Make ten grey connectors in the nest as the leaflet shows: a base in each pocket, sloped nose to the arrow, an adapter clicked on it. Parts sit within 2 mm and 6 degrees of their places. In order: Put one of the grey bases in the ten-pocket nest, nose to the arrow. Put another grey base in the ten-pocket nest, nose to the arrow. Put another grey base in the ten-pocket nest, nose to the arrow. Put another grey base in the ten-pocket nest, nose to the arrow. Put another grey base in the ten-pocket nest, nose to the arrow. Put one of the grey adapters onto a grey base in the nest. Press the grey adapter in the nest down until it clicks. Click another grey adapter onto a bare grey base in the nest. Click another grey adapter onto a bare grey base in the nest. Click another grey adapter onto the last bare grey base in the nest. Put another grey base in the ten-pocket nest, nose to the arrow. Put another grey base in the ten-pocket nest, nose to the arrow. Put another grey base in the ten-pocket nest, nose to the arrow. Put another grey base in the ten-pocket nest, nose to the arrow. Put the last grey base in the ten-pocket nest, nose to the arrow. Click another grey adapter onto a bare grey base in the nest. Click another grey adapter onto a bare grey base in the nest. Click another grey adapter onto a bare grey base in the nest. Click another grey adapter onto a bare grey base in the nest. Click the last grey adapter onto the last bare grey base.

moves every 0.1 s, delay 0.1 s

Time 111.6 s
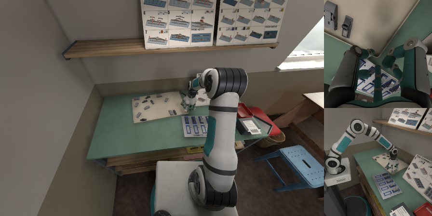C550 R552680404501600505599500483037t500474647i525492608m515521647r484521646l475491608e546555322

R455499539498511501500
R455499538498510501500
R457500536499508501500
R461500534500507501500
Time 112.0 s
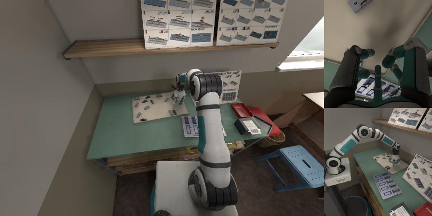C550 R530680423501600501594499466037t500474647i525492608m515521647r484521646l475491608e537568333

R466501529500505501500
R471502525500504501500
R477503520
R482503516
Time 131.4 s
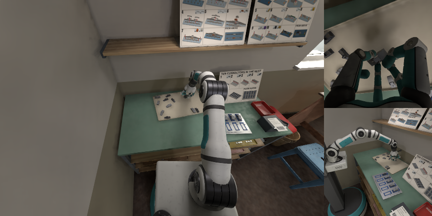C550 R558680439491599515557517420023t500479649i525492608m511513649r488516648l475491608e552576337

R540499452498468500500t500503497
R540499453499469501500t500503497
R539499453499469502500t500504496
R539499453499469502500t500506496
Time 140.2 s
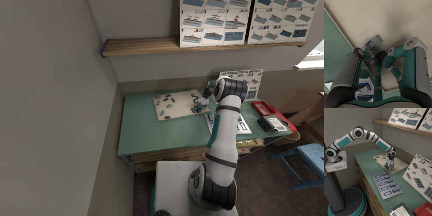C550 R578691409480598493593521531025t500479647i525492608m512517647r488517647l475491608e565573333

Rt500506500m496495500r504495500
hold
hold
Rt500503500
Rt500504499m498496499r502497498
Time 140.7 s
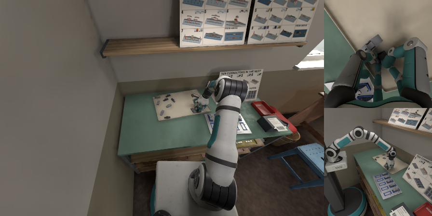C550 R578691409480598493593521531016t500484647i525492608m509513647r491513648l475491608e565573333

Rt500506498m498495498r503495497
Rt500507497m497493497r504494496
Rt500507496m497492495r503493496
Rt500507495m497491494r503493496
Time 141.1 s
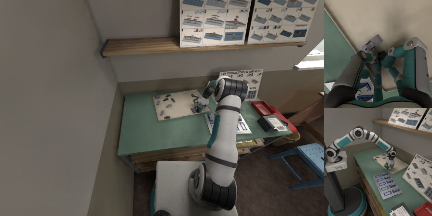C550 R578691409480598493593521531014t500485647i525492608m509513648r492512647l475491608e565573333

Rt500508494m497491494r503493496
hold
hold
R500490499
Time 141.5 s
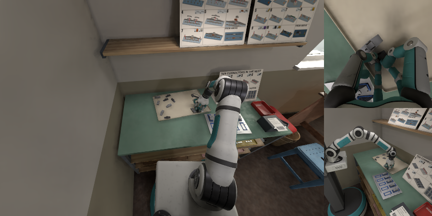C550 R578691409480598493593521531012t500485646i525492608m508511646r492511646l475491608e565573333

R501480498
R504475492500501500500
R509477483500503500500
R515483471500505500500
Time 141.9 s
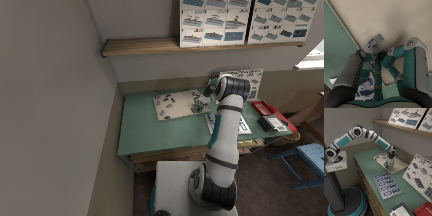C550 R578685408480598493593521530012t500485646i525492608m508511646r492511646l475491608e565568330

R520490461500507500500
R524495454500508500500
R526497450500509500500
R526499451499510500500
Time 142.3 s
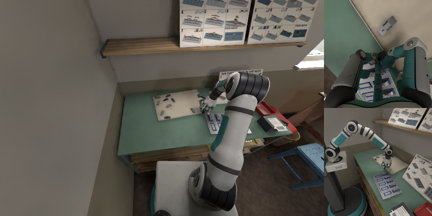C550 R586680393480598496596520521012t500485646i525492608m508511646r492511646l475491608e568558320

R524501454499510500500
R520503460499509500500
R517504466500507500500
R513506473500505500500
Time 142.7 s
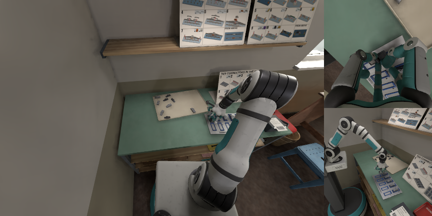C550 R597680374479598498598521507012t500485646i525492608m508511646r492511646l475491608e572550310

R510507479499504500500
R507507486
R505505491
R502502495
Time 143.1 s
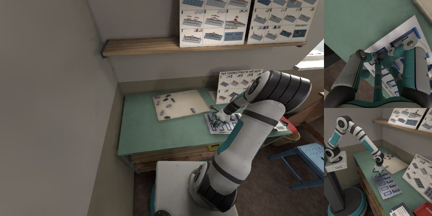C550 R601684365479598499598521501012t500485646i525492608m508511646r492511646l475491608e574549307

hold
hold
hold
hold
R500501500499500497500
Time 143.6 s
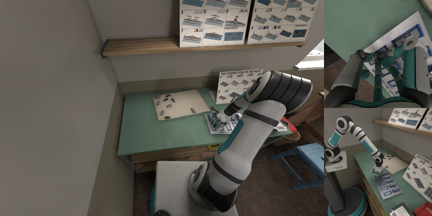C550 R602684364479598499598521501012t500485646i525492608m508511646r492511646l475491608e575550307

R499503500498500494500
R499503500498500494500
R499503500499500495500
R499505500499500496500
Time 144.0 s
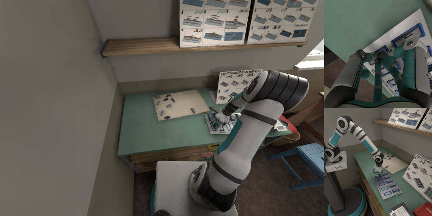C550 R602686364485599497599515501012t500485646i525492608m508511646r492511646l475491608e573549308

R500506499
R500506499
R500504499
R500503499
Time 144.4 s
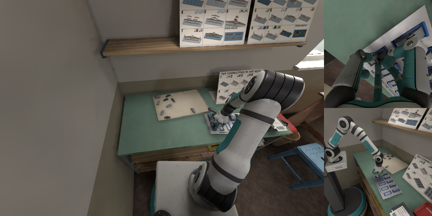C550 R602688364489599496599511501012t500485646i525492608m508511646r492511646l475491608e573550309

hold
hold
hold
Rt500493500m505507500r495507500
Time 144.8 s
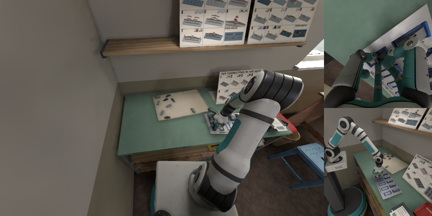C550 R602689364489599496599511501012t500485646i525492608m508511646r492511646l475491608e573551309

Rt500489499
Rt500487499m505507500r495507500
Rt500495500m503505501r496505501
Rt500503501m500501501r499501501
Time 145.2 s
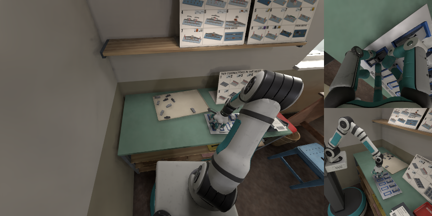C550 R602689364489599496599511501028t500476645i525492608m512517645r488517646l475491608e573551309

Rt500506501m499499501r500499501
Rt500505501m498497501r501498500
Rm497496501r501498500
Rm497497501
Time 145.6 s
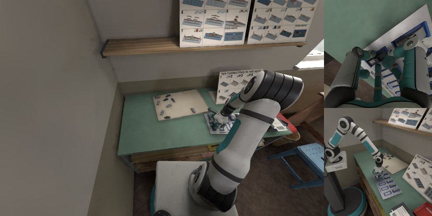C550 R602689364489599496599511501027t500479646i525492608m512517646r487518647l475491608e573551309

hold
Rm500501501
Rm502504500
R500499499m504507500
R500490499m505507500
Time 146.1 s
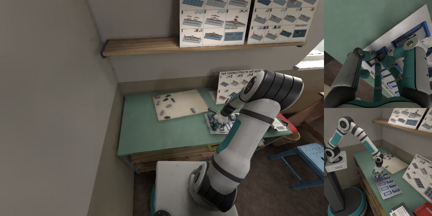C550 R602689364489599496599511501022t500480647i525492608m510514647r488517647l475491608e573551309

R499480501500501500500m505507499
R491477508501503499500m501501500
R482481517501505499500m499498500
R473488527501508499500m498496501
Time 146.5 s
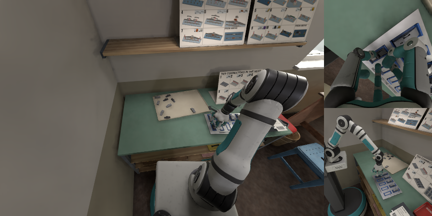C550 R600683366489599496599511499028t500480647i525492608m514521646r488517647l475491608e571548307

R466494534501511499500
R460498539502514500500
R456499542503517500500m499499500
R455499544503518499500
